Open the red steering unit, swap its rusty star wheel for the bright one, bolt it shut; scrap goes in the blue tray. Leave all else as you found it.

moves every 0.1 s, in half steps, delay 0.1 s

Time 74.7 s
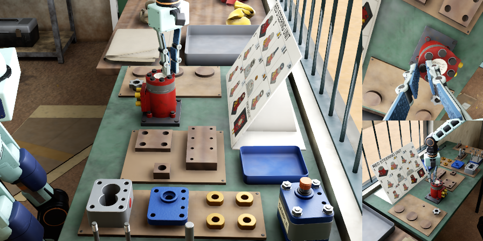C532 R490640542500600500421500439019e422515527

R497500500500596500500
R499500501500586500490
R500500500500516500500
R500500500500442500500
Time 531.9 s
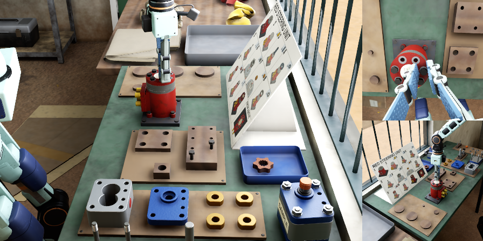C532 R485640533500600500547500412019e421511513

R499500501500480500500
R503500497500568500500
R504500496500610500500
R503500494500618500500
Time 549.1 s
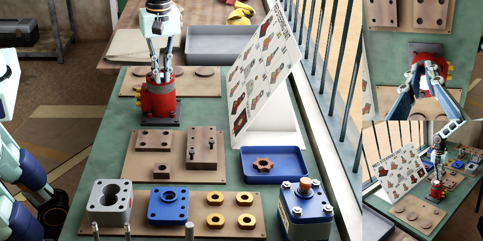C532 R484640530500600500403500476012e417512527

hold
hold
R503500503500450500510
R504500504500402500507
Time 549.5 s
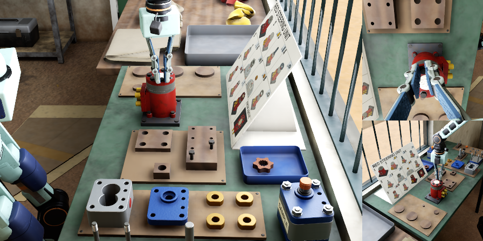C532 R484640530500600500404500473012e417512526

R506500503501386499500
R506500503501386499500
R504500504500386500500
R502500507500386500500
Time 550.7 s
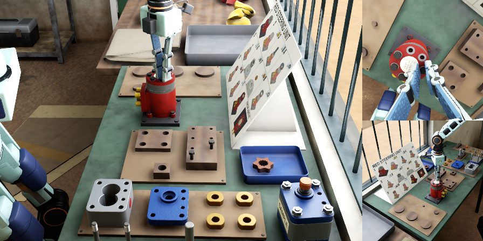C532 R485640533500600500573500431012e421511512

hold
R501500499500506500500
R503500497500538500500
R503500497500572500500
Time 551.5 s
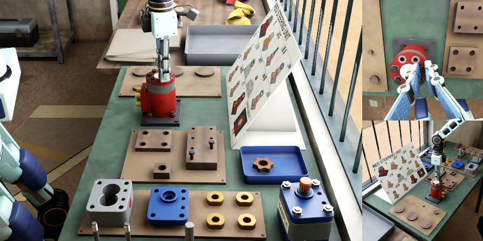C532 R485640532500600500502500400012e420511517

R500500494500588500500
R498500496500586500500
R499500499499556501500
hold
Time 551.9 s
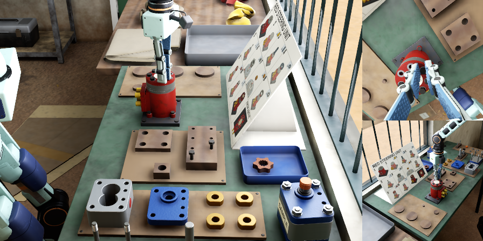C532 R485640531500600500451501413013e419512521

hold
hold
R500500500500500500510
R500500500500500500509
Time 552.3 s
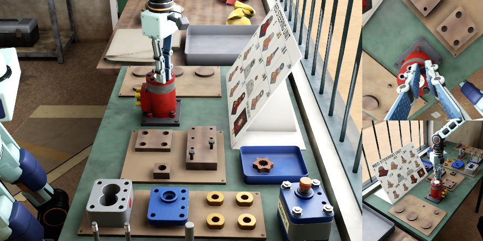C532 R485640531500600500448500414017e419512521

hold
hold
R500492500
R501476499
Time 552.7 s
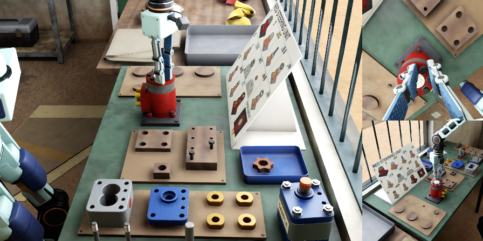C532 R485640531500600500448500414023e419512521

R508470488
R518478473501496499500
R533498451500492500500
R549518431500490500500
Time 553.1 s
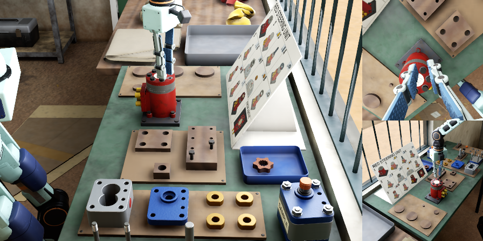C532 R488635527500600500450500413023e419511518

R561534415500488500500
R569544400500484500500
R573548396500484500500
R573550396501484499500
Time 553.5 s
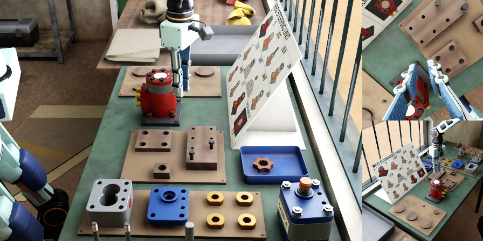C532 R504644504499600500460500408023e434520510

R567546403500486497500
R558540415500488497500
R545536438500490497500
R529536461
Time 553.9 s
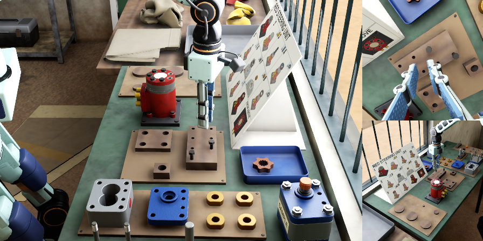C532 R515652487499600501469500405023e445532500

R515536481497496497500
R505534494
R500526500
R500512500
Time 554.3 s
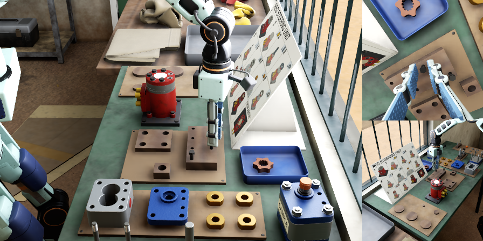C532 R518660483500600500471500404023e449537498

hold
hold
R500500503500502500485
hold
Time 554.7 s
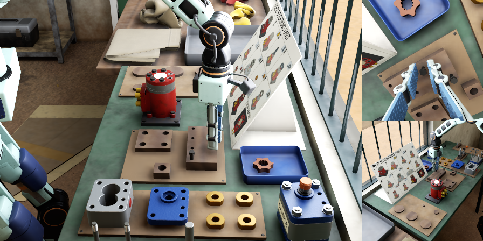C532 R518661484500600500471500404022e449537498

hold
hold
R500498500
R500496500
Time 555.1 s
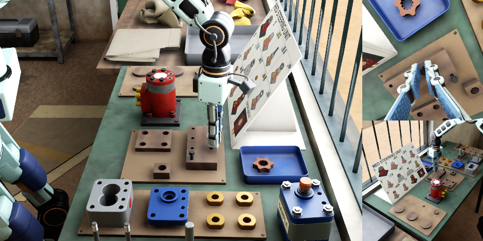C532 R518661484500600500470500404012e449537499

R500482500
R500468500
R500454500
R499450501
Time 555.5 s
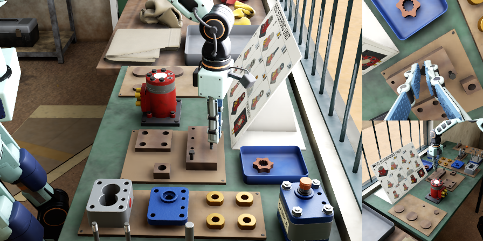C532 R518653484500600500470500405012e447534499

R496446507500498500500
R489450517500492500500
R480454536501484501500
R472456556501476501500
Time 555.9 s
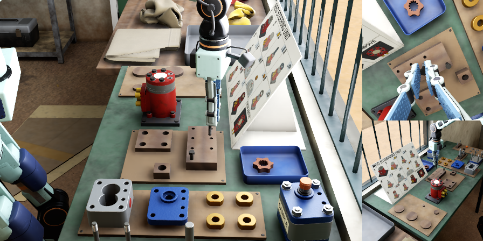C532 R515643488500600500476500403012e441527500

R463454575500468500500
R453452590499460501500
R446450601499456501500
R445450602499454501500
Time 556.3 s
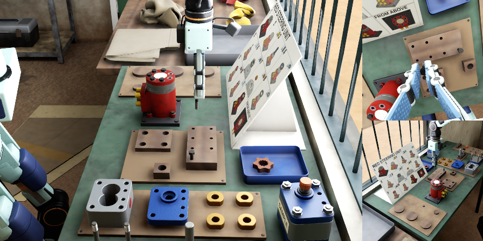C532 R506633507501600500504500400012e430517507

R446450601501454501500
R450454596501458501500
R454466589500462503500
R460480578500466503500
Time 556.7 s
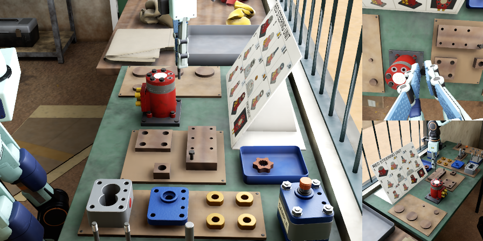C532 R495623528501600500536499407012e419510512

R472492556501474501500
R483498533501484501500
R491500519
hold
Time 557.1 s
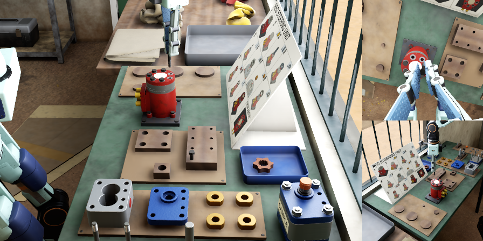C532 R491622537500600500548500413012e417509513

hold
hold
R500516500
R500530500
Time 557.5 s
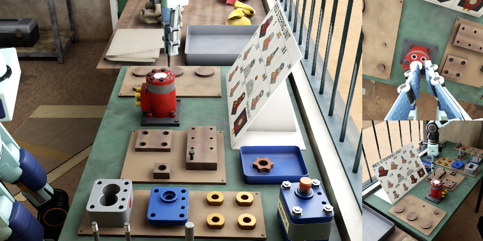C532 R490625537499600500548501412012e418509513

R500534500
R500530500
R500526500
R500522500
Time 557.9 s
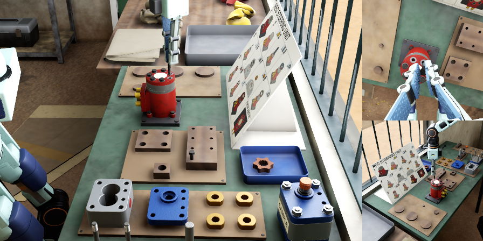C532 R491630537499600500548500412012e421511514

R500512500
hold
hold
R500510500
R500520500
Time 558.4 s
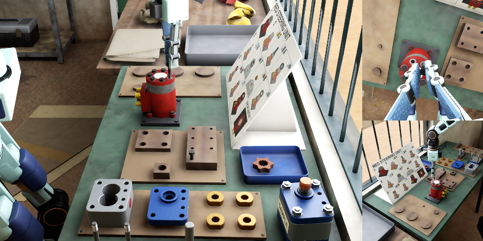C532 R491633537500600500548500412012e422512515

R500526500
R501526499
R500524497
R500520497
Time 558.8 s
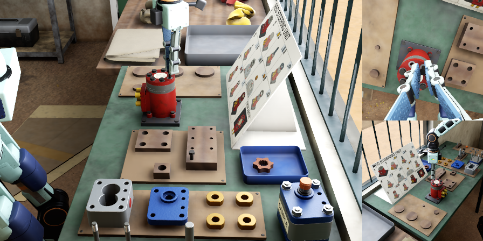C532 R491638537499600500548501412012e424514515

R500512500
R500504500
R501500499
hold
R501500499499506499500
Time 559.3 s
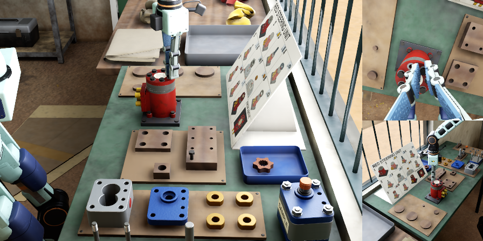C532 R490640537499600500548501412012e425514515

R503500497499534499500
R503500494500564500500
R503500494500578500500
R501500496500582500500
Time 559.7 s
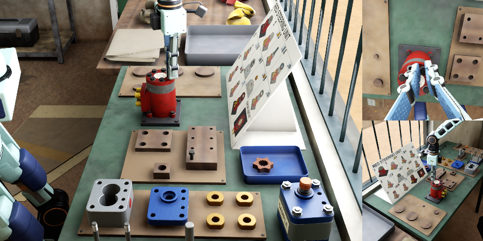C532 R491640536500600501518501402012e424514518

R500500494499584499500
R500500494499578499500
R500500497500548500500
R501500499499508501510
